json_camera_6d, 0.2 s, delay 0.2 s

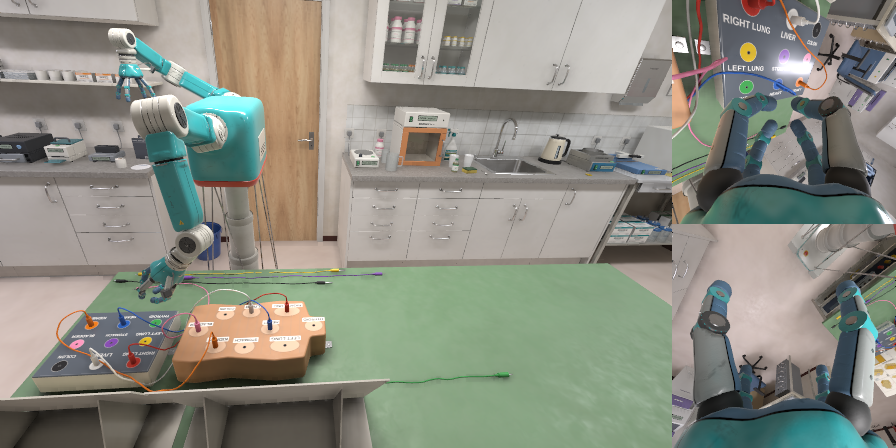R -841 -534 1309, -4 88 47, 9 47 -88, 126, tips 0 -73 123, 72 0 123, 0 72 123, -72 0 123. L -494 182 822, -69 67 28, -29 10 -95, 27, tips 0 20 123, 20 0 123, 0 -20 123, -20 0 123. Base. Camera 1625, 5 -88 -47
{"right": {"position": [-0.841, -0.534, 1.309], "rotation": [0.995, -0.007, 0.100, 0.091, 0.468, -0.879], "gripper": 0.126, "thumb": [0.000, -0.073, 0.123], "index": [0.072, 0.000, 0.123], "middle": [0.000, 0.072, 0.123], "ring": [-0.072, 0.000, 0.123]}, "left": {"position": [-0.494, 0.182, 0.822], "rotation": [0.664, 0.737, -0.124, -0.289, 0.100, -0.952], "gripper": 0.027, "thumb": [0.000, 0.020, 0.123], "index": [0.020, 0.000, 0.123], "middle": [0.000, -0.020, 0.123], "ring": [-0.020, 0.000, 0.123]}, "base": [0.000, 0.000, 0.000]}

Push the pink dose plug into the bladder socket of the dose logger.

{"right": {"position": [-0.841, -0.534, 1.309], "rotation": [0.995, -0.007, 0.099, 0.091, 0.468, -0.879], "gripper": 0.126, "thumb": [0.000, -0.073, 0.123], "index": [0.072, 0.000, 0.123], "middle": [0.000, 0.072, 0.123], "ring": [-0.072, 0.000, 0.123]}, "left": {"position": [-0.555, 0.178, 0.850], "rotation": [0.601, 0.703, 0.379, 0.086, 0.415, -0.906], "gripper": 0.027, "thumb": [0.000, 0.020, 0.123], "index": [0.020, 0.000, 0.123], "middle": [0.000, -0.021, 0.123], "ring": [-0.019, 0.000, 0.123]}, "base": [0.000, 0.000, 0.000]}
